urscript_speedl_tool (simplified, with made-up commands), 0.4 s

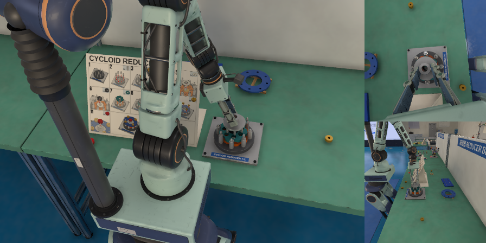R 96 896 833, 34 94 -2, -8 0 -100, 33. Base. Camera 1024, -6 74 67, 100 8 0

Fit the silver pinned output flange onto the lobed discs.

speedl(in_tool([-0.002, 0.001, 0.013, -0.01, -0.01, 0.00]), a=5)
rq_move(254)
set_base([0.000, 0.000, 0.000])
